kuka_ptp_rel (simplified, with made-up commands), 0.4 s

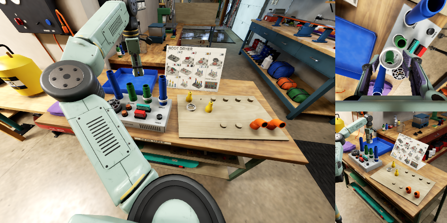R joints -59 116 81 60 71 110 59, 760 251 253, 0 0 -100, -91 -41 0, 56. Torso joints 608. Base. Camera 235 13 519, 69 11 -72, 16 -99 0

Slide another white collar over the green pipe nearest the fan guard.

PTP_REL {A1 -5.69, A2 -3.33, A3 0.75, A4 2.82, A5 1.72, A6 -3.25, A7 1.37}
GRIP(53.5)
